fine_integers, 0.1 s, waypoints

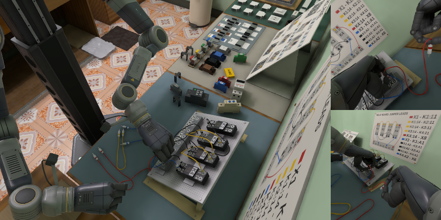R 503 -238 87, 19 57 -80, 80 38 47, 0, tips 18 39 106, 19 50 108, 6 45 63, -10 43 56, -22 42 51. L 549 -101 72, 44 -10 -89, -86 23 -45, 0, tips 17 -36 106, 20 -50 104, 7 -43 70, -10 -41 62, -22 -40 56. Base. Camera 746 -315 734, -37 46 -80, 82 58 -5
50326,-23772,8742,-13977,-25104,-9507,0,1796,3882,10586,1944,5005,10753,645,4525,6311,-994,4298,5597,-2184,4201,5087,54930,-10114,7249,-17072,22167,-5156,0,1681,-3559,10551,2032,-4978,10368,671,-4342,6984,-965,-4125,6215,-2167,-4002,5635,0,0,0

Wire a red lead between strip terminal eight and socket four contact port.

50514,-23822,8590,-14034,-25139,-9381,33,1886,4758,10104,2125,4141,10161,643,4465,6368,-1008,4249,5634,-2120,4115,5174,55100,-9990,6785,-17198,22228,-4997,29,1771,-4133,10401,2025,-4572,10467,673,-4352,6950,-968,-4123,6218,-2068,-4003,5461,27,-4,2
